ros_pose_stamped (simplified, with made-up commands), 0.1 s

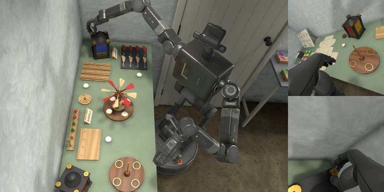R 169 -855 177, 0 0 -100, 24 -97 0, 16, tips 13 31 124, 24 63 125, 6 62 125, -9 40 57, -22 41 52. L 483 203 287, 0 0 -100, -100 0 0, 96, tips 15 12 123, 21 -106 124, 4 -106 125, -13 -107 122, -28 -104 102. Base. Camera 995 432 1521, -45 -37 -81, -74 67 10
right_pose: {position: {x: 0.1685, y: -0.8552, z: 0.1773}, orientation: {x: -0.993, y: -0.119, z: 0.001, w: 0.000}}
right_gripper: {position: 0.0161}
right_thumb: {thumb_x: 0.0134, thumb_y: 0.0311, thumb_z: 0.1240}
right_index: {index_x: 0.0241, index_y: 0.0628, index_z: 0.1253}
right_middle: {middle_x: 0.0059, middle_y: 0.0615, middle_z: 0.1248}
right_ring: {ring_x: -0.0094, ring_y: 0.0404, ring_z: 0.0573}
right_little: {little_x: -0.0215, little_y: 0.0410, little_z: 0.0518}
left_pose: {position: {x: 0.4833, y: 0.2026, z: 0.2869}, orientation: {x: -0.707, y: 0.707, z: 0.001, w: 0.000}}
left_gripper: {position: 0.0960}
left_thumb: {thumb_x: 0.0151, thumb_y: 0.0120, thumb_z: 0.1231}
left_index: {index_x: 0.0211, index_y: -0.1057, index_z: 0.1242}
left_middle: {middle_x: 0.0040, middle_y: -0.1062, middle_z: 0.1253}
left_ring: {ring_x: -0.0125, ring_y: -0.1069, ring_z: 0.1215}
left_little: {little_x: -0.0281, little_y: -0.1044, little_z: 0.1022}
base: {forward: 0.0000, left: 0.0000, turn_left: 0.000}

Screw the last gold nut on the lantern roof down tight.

right_pose: {position: {x: 0.1688, y: -0.8552, z: 0.1779}, orientation: {x: -0.999, y: 0.039, z: 0.000, w: 0.001}}
right_gripper: {position: 0.0014}
right_thumb: {thumb_x: 0.0159, thumb_y: 0.0390, thumb_z: 0.1220}
right_index: {index_x: 0.0231, index_y: 0.0593, index_z: 0.1243}
right_middle: {middle_x: 0.0059, middle_y: 0.0591, middle_z: 0.1238}
right_ring: {ring_x: -0.0104, ring_y: 0.0413, ring_z: 0.0564}
right_little: {little_x: -0.0213, little_y: 0.0413, little_z: 0.0512}
left_pose: {position: {x: 0.4833, y: 0.2027, z: 0.2867}, orientation: {x: -0.707, y: 0.707, z: 0.000, w: 0.000}}
